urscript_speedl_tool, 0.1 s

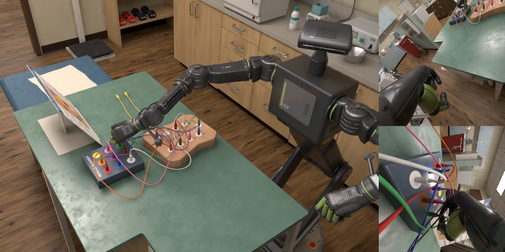R -293 1009 1172, -48 69 54, -75 0 -66, 0, tips 15 37 106, 20 48 107, 6 45 63, -10 43 56, -22 42 51. L 431 881 681, 0 100 0, 100 0 -1, 12, tips 18 -28 106, 17 -66 108, 6 -44 74, -10 -41 66, -21 -39 60. Base. Camera 1989, 1 62 78, 100 -1 0

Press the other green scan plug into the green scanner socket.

speedl(in_tool([-0.035, 0.004, -0.030, 0.00, 0.00, 0.00]), a=5) # right
rq_move(255) # right
set_thumb([-0.005, -0.069, 0.046]) # right
set_index([-0.014, 0.076, 0.049]) # right
set_middle([0.000, -0.003, 0.017]) # right
set_ring([0.001, -0.013, 0.021]) # right
set_little([0.000, 0.000, 0.000]) # right
speedl(in_tool([-0.001, -0.004, 0.001, 0.00, 0.00, 0.00]), a=5) # left
rq_move(223) # left
set_thumb([0.000, 0.000, 0.000]) # left
set_index([0.000, 0.000, 0.000]) # left
set_middle([0.000, 0.000, 0.000]) # left
set_ring([0.000, 0.000, 0.000]) # left
set_little([0.000, 0.000, 0.000]) # left
set_base([0.000, 0.000, 0.00])
